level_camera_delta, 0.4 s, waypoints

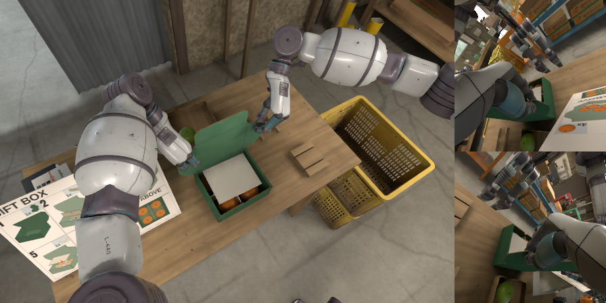R 139 696 491, -43 89 -12, 21 -3 -98, 0, tips 21 47 153, 29 64 155, 5 68 154. L -98 696 352, 14 98 15, -77 1 64, 0, tips 22 -48 152, 29 -65 153, 6 -68 154. Base. Camera 910, 4 87 49, 100 -5 0

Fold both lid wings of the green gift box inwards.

R502500484500535500500t502519493i500488495m500495498 L512499491499464499500t502484494i500509496m500506497 B500500500
